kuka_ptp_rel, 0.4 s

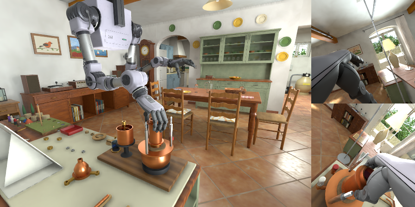R joints 6 -1 93 -3 -61 0, 522 -269 217, 2 -3 -100, 100 0 2, 50, tips 15 16 124, 24 81 125, 5 81 125, -13 73 122, -34 74 109. L joints -20 6 135 11 -35 12, 456 249 426, 66 -26 -71, -75 -13 -65, 96, tips 15 12 123, 26 -105 124, 5 -106 125, -16 -106 122, -40 -102 103. Torso joints 706. Base. Camera 836 -771 467, -51 83 -25, 85 52 -1

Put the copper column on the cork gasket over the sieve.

R: PTP_REL {A1 0.04, A2 0.09, A3 -0.67, A4 0.07, A5 0.62, A6 0.04}
R: GRIP(34.8)
